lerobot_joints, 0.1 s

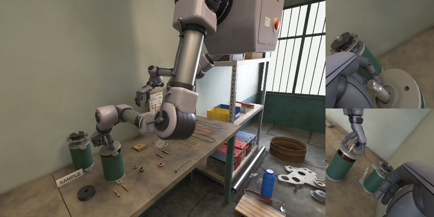R joints 43 -17 51 39 -85 -79, 590 52 286, 0 26 -97, 0 97 26, 36, tips 15 22 124, 23 73 126, 5 73 125, -11 40 66, -27 38 59. L joints -9 22 98 21 -54 12, 435 388 168, -2 -10 -99, -99 -11 4, 24, tips 16 -20 109, 23 -73 110, 5 -45 63, -12 -43 56, -28 -40 51. Torso joints 713. Base. Camera -252 644 556, 71 -65 -29, -69 -72 -6
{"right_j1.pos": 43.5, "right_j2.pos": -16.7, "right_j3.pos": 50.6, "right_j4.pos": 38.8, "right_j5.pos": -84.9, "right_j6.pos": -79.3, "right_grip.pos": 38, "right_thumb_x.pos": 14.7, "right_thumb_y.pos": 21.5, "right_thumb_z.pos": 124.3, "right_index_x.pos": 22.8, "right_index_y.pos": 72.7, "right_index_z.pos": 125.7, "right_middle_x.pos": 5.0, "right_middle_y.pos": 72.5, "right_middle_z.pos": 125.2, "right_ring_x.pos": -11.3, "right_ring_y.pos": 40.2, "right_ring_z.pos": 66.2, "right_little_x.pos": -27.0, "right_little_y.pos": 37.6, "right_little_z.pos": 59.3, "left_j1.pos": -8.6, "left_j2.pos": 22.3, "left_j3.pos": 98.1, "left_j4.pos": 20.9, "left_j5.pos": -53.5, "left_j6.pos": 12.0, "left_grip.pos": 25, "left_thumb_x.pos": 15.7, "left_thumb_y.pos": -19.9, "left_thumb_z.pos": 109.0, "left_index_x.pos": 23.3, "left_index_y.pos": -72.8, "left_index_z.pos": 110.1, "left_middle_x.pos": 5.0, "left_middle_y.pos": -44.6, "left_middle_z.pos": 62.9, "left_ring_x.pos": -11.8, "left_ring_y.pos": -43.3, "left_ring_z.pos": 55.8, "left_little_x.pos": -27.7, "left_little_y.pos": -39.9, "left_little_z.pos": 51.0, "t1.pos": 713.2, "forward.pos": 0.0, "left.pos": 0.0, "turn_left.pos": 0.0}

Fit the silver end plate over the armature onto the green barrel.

{"right_j1.pos": 43.4, "right_j2.pos": -16.7, "right_j3.pos": 50.8, "right_j4.pos": 38.7, "right_j5.pos": -85.0, "right_j6.pos": -79.3, "right_grip.pos": 38, "right_thumb_x.pos": 14.8, "right_thumb_y.pos": 21.3, "right_thumb_z.pos": 124.3, "right_index_x.pos": 22.9, "right_index_y.pos": 72.8, "right_index_z.pos": 125.7, "right_middle_x.pos": 5.0, "right_middle_y.pos": 72.5, "right_middle_z.pos": 125.1, "right_ring_x.pos": -11.5, "right_ring_y.pos": 40.2, "right_ring_z.pos": 65.5, "right_little_x.pos": -27.1, "right_little_y.pos": 37.7, "right_little_z.pos": 59.1, "left_j1.pos": -8.9, "left_j2.pos": 21.8, "left_j3.pos": 98.4, "left_j4.pos": 19.5, "left_j5.pos": -53.6, "left_j6.pos": 12.1, "left_grip.pos": 9, "left_thumb_x.pos": 20.7, "left_thumb_y.pos": -37.8, "left_thumb_z.pos": 102.6, "left_index_x.pos": 21.2, "left_index_y.pos": -55.2, "left_index_z.pos": 102.2, "left_middle_x.pos": 5.0, "left_middle_y.pos": -44.6, "left_middle_z.pos": 62.8, "left_ring_x.pos": -11.7, "left_ring_y.pos": -43.4, "left_ring_z.pos": 55.8, "left_little_x.pos": -27.5, "left_little_y.pos": -39.9, "left_little_z.pos": 50.9, "t1.pos": 713.1, "forward.pos": 0.0, "left.pos": -0.2, "turn_left.pos": 0.0}
